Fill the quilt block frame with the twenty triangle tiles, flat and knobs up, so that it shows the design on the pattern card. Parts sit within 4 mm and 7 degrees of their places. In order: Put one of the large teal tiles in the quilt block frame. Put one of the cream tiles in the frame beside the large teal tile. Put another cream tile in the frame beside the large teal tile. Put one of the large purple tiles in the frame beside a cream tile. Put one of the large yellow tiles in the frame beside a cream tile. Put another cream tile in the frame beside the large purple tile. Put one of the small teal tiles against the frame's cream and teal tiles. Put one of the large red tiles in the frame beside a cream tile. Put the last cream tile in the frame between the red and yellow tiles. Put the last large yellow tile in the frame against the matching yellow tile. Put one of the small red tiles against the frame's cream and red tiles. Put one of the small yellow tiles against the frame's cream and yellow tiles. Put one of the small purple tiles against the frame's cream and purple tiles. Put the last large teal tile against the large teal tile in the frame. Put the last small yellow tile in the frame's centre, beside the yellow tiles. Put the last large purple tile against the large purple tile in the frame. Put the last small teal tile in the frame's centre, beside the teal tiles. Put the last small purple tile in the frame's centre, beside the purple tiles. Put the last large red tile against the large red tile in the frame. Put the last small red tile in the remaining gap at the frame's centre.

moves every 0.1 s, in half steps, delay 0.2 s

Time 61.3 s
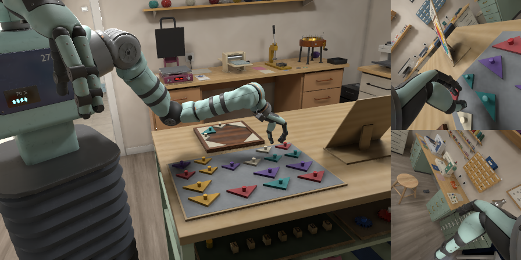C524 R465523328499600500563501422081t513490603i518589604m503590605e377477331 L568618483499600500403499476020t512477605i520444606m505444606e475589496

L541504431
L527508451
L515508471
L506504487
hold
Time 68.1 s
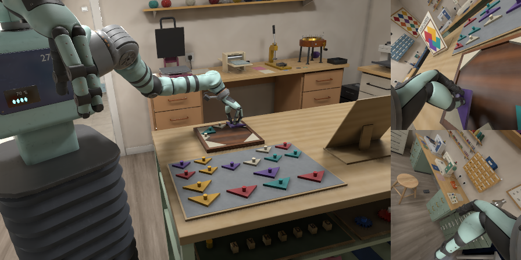C524 R465523328499600500563501422081t513490603i518589604m503590605e377477331 L536624549500600500410500544004t513471604i520456606m505453605e453571529

L498504506
L499500510
L500498508
L499498504
hold
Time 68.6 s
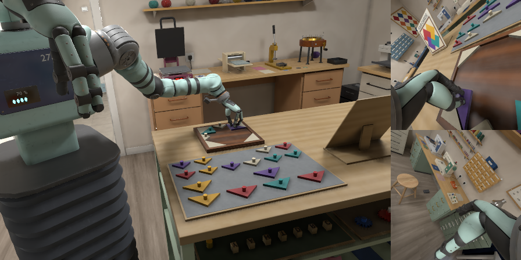C524 R465523328499600500563501422081t513490603i518589604m503590605e377477331 L537626551500600500410500544004t513471604i520456606m505453605e454571528

Lt501496499m500501500
Lt500499500
L498498499t500501500m500499500
Lt500501500i500498501
Lt500502500i500497501m500497500
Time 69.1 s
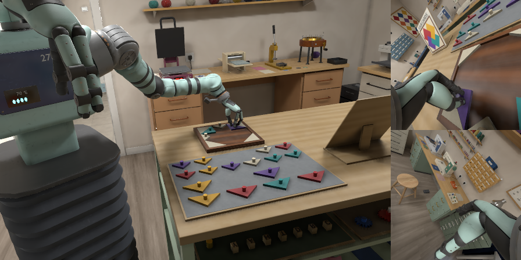C524 R465523328499600500563501422081t513490603i518589604m503590605e377477331 L537626552500600500410500544005t513472605i520456606m505453605e455571528

Lt500502500i500496501m500497500
Lt500505500i500493500m500494500
Lt500503500i500487499m500496500
Lt500501500i500489498
Lt500499500i500489496
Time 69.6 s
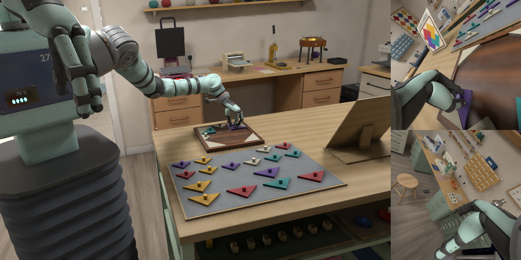C524 R465523328499600500563501422081t513490603i518589604m503590605e377477331 L537626552500600500410500544011t512475605i520453607m505449605e455571528

Li500493496
Li500501500
L498496499i500504502
L498488499t501499500i500505502
L498478499
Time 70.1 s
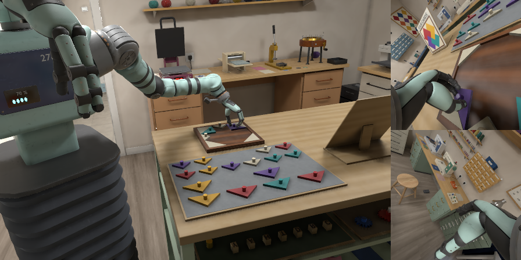C524 R465523328499600500563501422081t513490603i518589604m503590605e377477331 L537627552500600500410500544020t512476605i520441603m505446605e455571528

L498470499
L497464497
L492468483498506499500
L487476465498516499500
L482484441500526500500
